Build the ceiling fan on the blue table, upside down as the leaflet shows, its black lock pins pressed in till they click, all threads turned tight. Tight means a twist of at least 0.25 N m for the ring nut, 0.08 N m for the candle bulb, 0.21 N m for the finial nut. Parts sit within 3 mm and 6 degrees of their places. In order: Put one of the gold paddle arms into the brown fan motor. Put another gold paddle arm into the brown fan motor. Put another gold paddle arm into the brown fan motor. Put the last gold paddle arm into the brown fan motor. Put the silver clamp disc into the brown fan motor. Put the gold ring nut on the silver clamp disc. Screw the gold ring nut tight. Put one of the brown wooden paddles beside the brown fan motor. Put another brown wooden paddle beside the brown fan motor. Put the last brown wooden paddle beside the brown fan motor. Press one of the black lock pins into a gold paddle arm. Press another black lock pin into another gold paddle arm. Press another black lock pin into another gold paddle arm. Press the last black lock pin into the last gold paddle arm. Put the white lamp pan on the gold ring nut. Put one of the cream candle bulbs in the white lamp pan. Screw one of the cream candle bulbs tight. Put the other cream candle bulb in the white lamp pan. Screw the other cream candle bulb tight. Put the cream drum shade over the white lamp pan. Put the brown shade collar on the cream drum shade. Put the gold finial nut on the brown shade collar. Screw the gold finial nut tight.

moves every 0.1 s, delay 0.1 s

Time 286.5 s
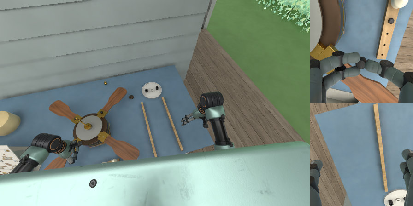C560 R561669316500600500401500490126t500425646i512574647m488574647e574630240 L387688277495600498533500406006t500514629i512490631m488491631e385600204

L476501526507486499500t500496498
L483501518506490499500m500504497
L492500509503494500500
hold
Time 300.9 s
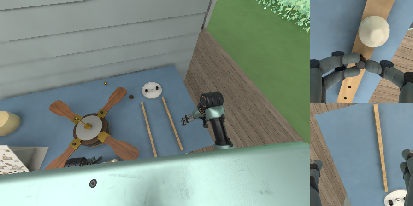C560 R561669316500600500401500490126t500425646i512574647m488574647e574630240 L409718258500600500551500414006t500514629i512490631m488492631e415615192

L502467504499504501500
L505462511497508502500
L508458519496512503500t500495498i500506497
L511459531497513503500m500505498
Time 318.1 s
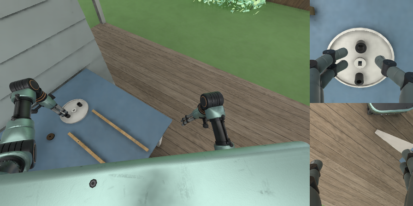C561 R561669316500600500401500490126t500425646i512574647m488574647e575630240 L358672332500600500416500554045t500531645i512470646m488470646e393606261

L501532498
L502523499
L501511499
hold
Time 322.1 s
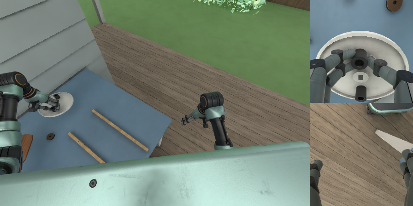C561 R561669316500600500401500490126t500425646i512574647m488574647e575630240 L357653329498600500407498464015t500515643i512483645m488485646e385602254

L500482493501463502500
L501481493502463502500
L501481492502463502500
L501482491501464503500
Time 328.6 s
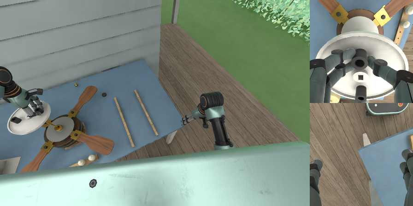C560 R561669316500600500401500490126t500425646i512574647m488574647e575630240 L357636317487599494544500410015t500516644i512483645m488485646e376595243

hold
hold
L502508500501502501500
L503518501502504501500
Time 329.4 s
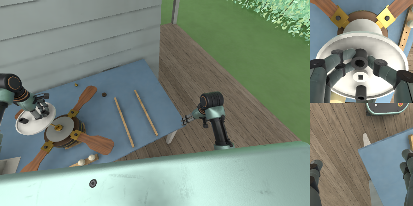C561 R561669316500600500401500490126t500425646i512574647m488574647e575630240 L358646318486599498537503407015t500516644i512483645m488485646e379599242

hold
Lt500475488i500524489m500524488
hold
hold
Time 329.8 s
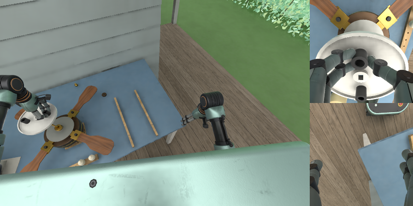C561 R561669316500600500401500490126t500425646i512574647m488574647e575630240 L358647319486599498537503407015t500516644i512483645m488486646e379599242

L501498498
hold
hold
hold
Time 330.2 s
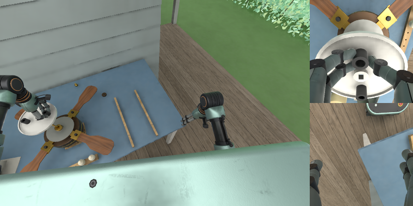C561 R561669316500600500401500490126t500425646i512574647m488574647e575630240 L358647318486599498537503407015t500517644i512484645m488486645e379599242

L502499499499500501500
L501501499497500501500
L501503500496500501500
L501504500497500501500
L502504499
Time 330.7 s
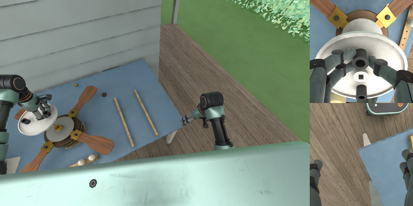C561 R561669316500600500401500490126t500425646i512574647m488574647e575630240 L358648319486599494537500407015t500517644i512484645m488486645e382602245

L502504498
L501503498
L501503498
L501504499
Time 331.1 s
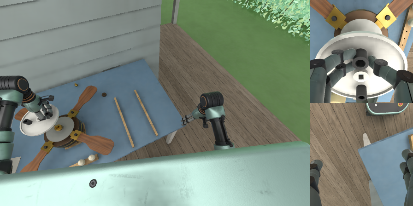C561 R561669316500600500401500490126t500425646i512574647m488574647e575630240 L358651318485599493537499407015t500517644i512484645m488486645e383603245

L501504499
L501502499
hold
hold
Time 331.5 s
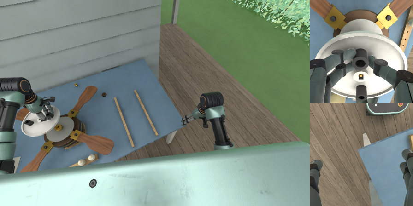C561 R561669316500600500401500490126t500425646i512574647m488574647e575630240 L358653318485599493537499407015t500517644i512484645m488486645e384604245

L502498499
hold
L501501499
L501507500500500500500
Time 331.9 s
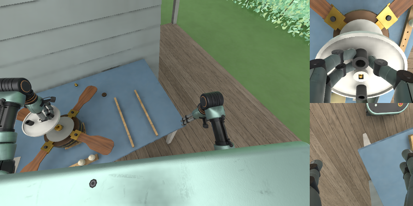C561 R561669316500600500401500490126t500425646i512574647m488574647e575630240 L358654318485599493537499407015t500517644i512484645m488486645e384604245

L501514500t500474487i500522491m500522488
L501519499
L501521499
L502522499
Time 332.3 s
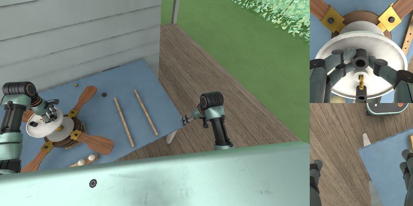C561 R561669316500600500401500490126t500425646i512574647m488574647e575630240 L358662319486599493537499407015t500517644i512484645m488486645e387607246

L501522499
L501523498
L501521499
L502519499
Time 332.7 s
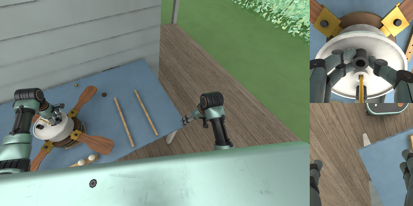C561 R561669316500600500401500490126t500425646i512574647m488574647e575630240 L358673319486599493537499407015t500517644i512484645m488486645e391610247

L501513499
L501505499
hold
hold
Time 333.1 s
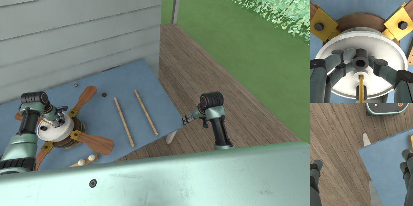C561 R561669316500600500401500490126t500425646i512574647m488574647e575630240 L358677319486599493537499407015t500517644i512484645m488486645e392611247

hold
L501500498500500500500
L501502498
L501504499500501499500
L501504499
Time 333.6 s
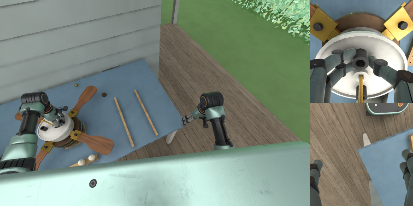C561 R561669316500600500401500490126t500425646i512574647m488574647e575630240 L358678318486599493537499407015t500517644i512484645m488486645e393611248

L501503499
L501503499
L501504499
L502504499
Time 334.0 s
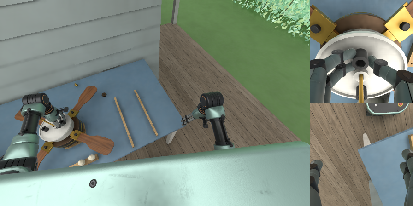C561 R561669316500600500401500490126t500425646i512574647m488574647e575630240 L358681318487599493536499407015t500517644i512484645m488486645e393612248

L501504499
L501503499
L501503499
L501501499
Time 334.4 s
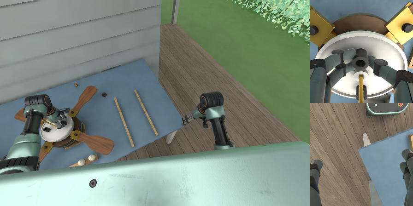C561 R561669316500600500401500490126t500425646i512574647m488574647e575630240 L358683318487599493536499407015t500517644i512484645m488486645e394612249

L501500499
hold
L501498499
Lt500473486
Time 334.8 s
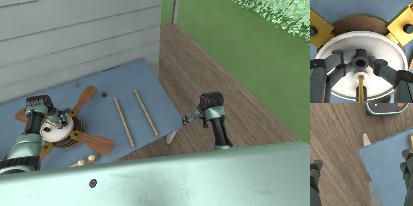C561 R561669316500600500401500490126t500425646i512574647m488574647e574630240 L358684318487599494536499407015t500517644i512484645m488486645e394613249

hold
hold
L500499500
hold
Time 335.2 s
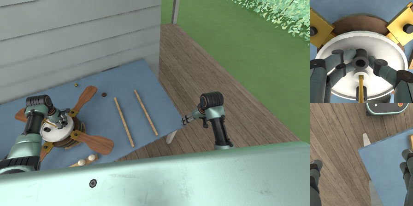C561 R561669316500600500401500490126t500425646i512574647m488574647e574630240 L358684319487599493536499407015t500516644i512484645m488486645e394613249

hold
Lt500476488i500520492m500520490
Lt500489495i500509497m500509496
Lt500501500i500500501m500499500
L501498499t500502500i500498500m500498500
Lt500502500i500497500m500498500
Lt500503500i500496500m500497500
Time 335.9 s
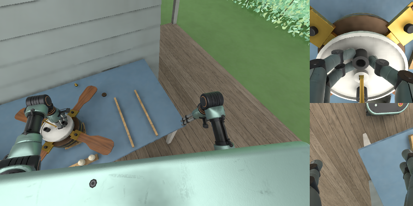C561 R561669316500600500401500490126t500425646i512574647m488574647e574630240 L358684319487599493536499407020t500519645i512482645m488484646e394613249

Lt500510500i500489500m500488500
Lt500511501i500490501m500486501
Lm500490501
Li500496501
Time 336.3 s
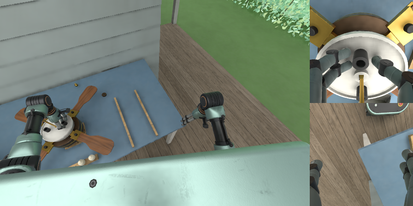C561 R561669316500600500401500490126t500425646i512574647m488574647e574630240 L358684319487599493536499407040t500529645i512473646m488473646e394613249

Li500497501m500498500
Li500497501
L501498499
L501496499i500497500
